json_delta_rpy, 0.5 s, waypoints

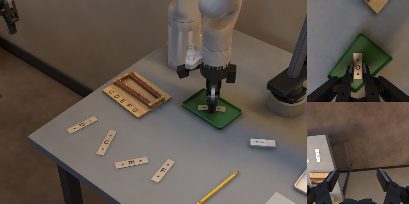R 484 -577 219, 0 0 -100, 0 -100 0, 85. L 159 -128 29, 0 0 -100, -77 -63 0, 19. Camera 969 524 925, -51 -56 -66, -73 69 -1

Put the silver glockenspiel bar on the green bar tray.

{"right": {"position": {"x": 0.1, "y": 0.2, "z": 0.0}}, "left": {"position": {"x": 0.0, "y": 0.0, "z": 8.0}, "rotation": {"roll": 0.5, "pitch": -0.1, "yaw": 0.5}, "grip": 0.40}}
